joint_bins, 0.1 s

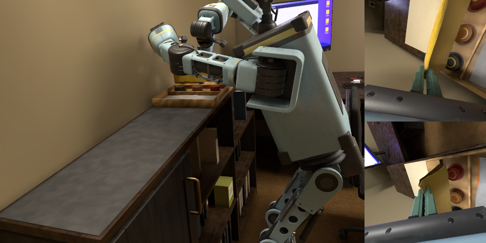R joints 156 23 -114 116 118 -115 77, 368 -215 172, 0 -70 -72, -1 72 -70, 2. L joints 120 -10 -75 46 110 -68 56, 557 -213 171, 1 -70 -72, -1 72 -70, 8. Torso joints 450. Base. Camera -109 1297 429, 38 -86 -33, -92 -37 -10

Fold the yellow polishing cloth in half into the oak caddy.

128 128 128 128 128 128 128 2 128 128 128 128 128 128 128 11 128 128 128 128
